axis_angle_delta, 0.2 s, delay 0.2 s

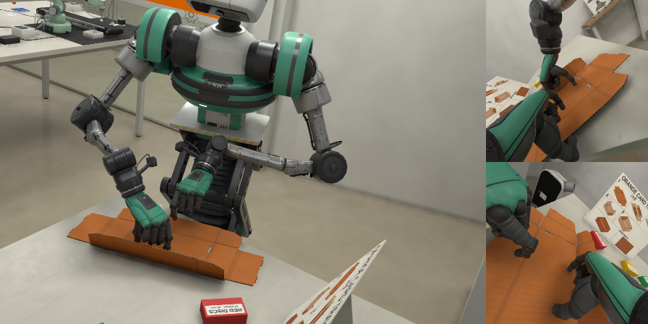R 488 -25 16, 1 0 -100, 31 95 0, 48, tips 14 3 124, 14 88 125, 6 44 72, -10 41 64, -21 39 58. L 350 3 26, 25 -4 -97, -95 18 -26, 36, tips 15 -12 112, 15 -82 114, 6 -44 74, -10 -40 66, -21 -39 60. Base. Camera 1561 338 772, -90 -14 -41, -21 97 14

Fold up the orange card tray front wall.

right position: -0.3 -0.4 -2.2; rotation: -0.70 0.71 0.07 1.6; gripper: 5.0; thumb: 0.1 0.0 0.0; index: 0.1 0.2 0.0; middle: 0.0 0.0 0.0; ring: 0.0 0.0 0.1; little: 0.0 0.0 0.1
left position: 1.2 0.0 -1.8; rotation: -0.12 -0.99 -0.11 0.5; gripper: 3.8; thumb: 0.0 0.2 0.1; index: 0.0 0.0 0.0; middle: 0.0 0.0 0.0; ring: 0.0 0.0 0.0; little: 0.0 0.0 0.0
base: 0.0 0.0 0.0
